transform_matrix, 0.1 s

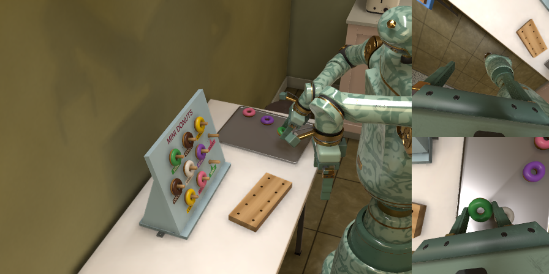R 373 -294 78, 46 -8 -89, -14 -99 2, 51. L 359 386 434, 0 0 -100, 0 -100 0, 110. Base. Camera 580 1348 1279, 5 -80 -60, -100 -3 -4
right matrix: 0.878 -0.140 0.458 0.373 -0.117 -0.990 -0.078 -0.294 0.464 0.015 -0.886 0.078; gripper: 0.051
left matrix: 1.000 0.001 0.000 0.359 0.001 -1.000 0.001 0.386 0.000 -0.001 -1.000 0.434; gripper: 0.110
base: 0.000 0.000 0.000

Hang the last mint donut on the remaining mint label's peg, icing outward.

right matrix: 0.790 -0.197 0.581 0.409 -0.162 -0.980 -0.113 -0.252 0.592 -0.004 -0.806 0.084
left matrix: 1.000 0.001 0.000 0.359 0.001 -1.000 0.000 0.386 0.000 0.000 -1.000 0.434
